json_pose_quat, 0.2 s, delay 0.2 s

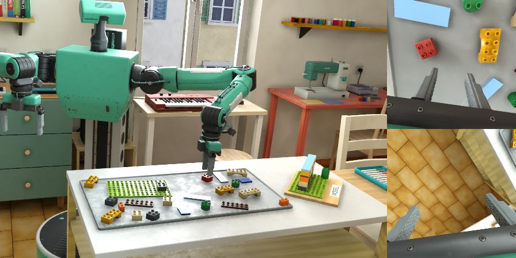R 633 -86 1000, 0 1 -100, 0 100 1, 110. L 437 540 858, 0 0 -100, 91 40 0, 46. Base. Camera 2073 570 1514, -95 -6 -29, -9 99 9
{"right": {"position": [0.633, -0.086, 1.000], "rotation": [0.002, 0.000, 1.000, 0.003], "gripper": 0.110}, "left": {"position": [0.437, 0.540, 0.858], "rotation": [0.002, 0.546, 0.838, 0.001], "gripper": 0.046}, "base": [0.000, 0.000, 0.000]}

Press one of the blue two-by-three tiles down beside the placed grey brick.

{"right": {"position": [0.633, -0.087, 1.000]}, "left": {"position": [0.391, 0.616, 0.853], "rotation": [0.000, 0.525, 0.851, 0.001]}}
